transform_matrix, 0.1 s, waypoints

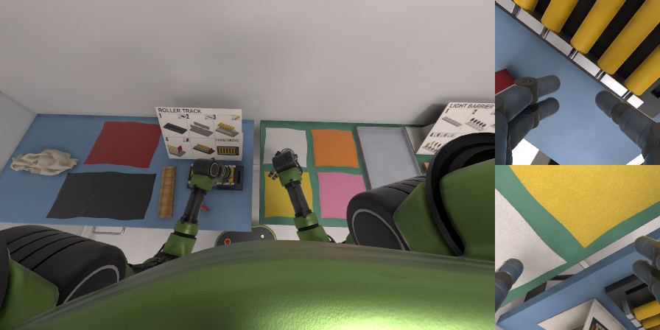R 427 -212 927, 10 10 -99, -75 67 -1, 99, tips 0 -59 145, 12 58 147, -12 57 146. L 395 84 906, -1 22 -98, 32 -92 -21, 32, tips 0 25 146, 12 -24 146, -12 -24 147. Base. Head -9 66. Camera 91 -9 1764, 40 -6 -91, -15 -99 0
right matrix: -0.658 -0.746 0.102 0.427 -0.740 0.665 0.100 -0.212 -0.142 -0.010 -0.990 0.927; gripper: 0.099; thumb: 0.000 -0.059 0.145; index: 0.012 0.058 0.147; middle: -0.012 0.057 0.146
left matrix: 0.947 0.322 -0.013 0.395 0.317 -0.924 0.215 0.084 0.057 -0.208 -0.977 0.906; gripper: 0.032; thumb: 0.000 0.025 0.146; index: 0.012 -0.024 0.146; middle: -0.012 -0.024 0.147
base: 0.000 0.000 0.000
head: -0.149 1.149

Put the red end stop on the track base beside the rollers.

right matrix: -0.653 -0.751 0.102 0.428 -0.744 0.660 0.101 -0.212 -0.143 -0.009 -0.990 0.927; gripper: 0.100; middle: -0.012 0.058 0.146
left matrix: 0.860 0.509 -0.028 0.373 0.507 -0.849 0.147 0.111 0.051 -0.140 -0.989 0.909; gripper: 0.031; index: 0.012 -0.025 0.146; middle: -0.012 -0.023 0.147
base: 0.000 -0.001 0.001
head: -0.141 1.146
